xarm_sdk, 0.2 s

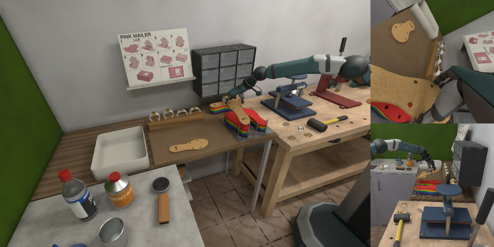R 584 -603 1079, -14 -34 -93, 92 -39 0, 61, tips 15 -6 125, 15 94 126, 7 45 63. Base. Camera 1137 271 1581, -21 -81 -54, -95 29 -6
arm.set_servo_cartesian([584.0, -602.6, 1079.0, 179.8, 21.5, 67.1])
arm.set_gripper_position(537)
arm.move_thumb(15.2, -6.3, 124.5)
arm.move_index(15.4, 93.7, 126.0)
arm.move_middle(6.5, 45.0, 63.0)
base.move(0.0, 0.0, 0.0)

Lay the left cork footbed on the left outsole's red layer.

arm.set_servo_cartesian([581.5, -605.1, 1068.7, 179.8, 20.8, 66.6])
arm.set_gripper_position(407)
arm.move_thumb(15.2, 8.4, 126.7)
arm.move_index(15.8, 78.5, 127.1)
base.move(0.1, 0.0, 0.0)
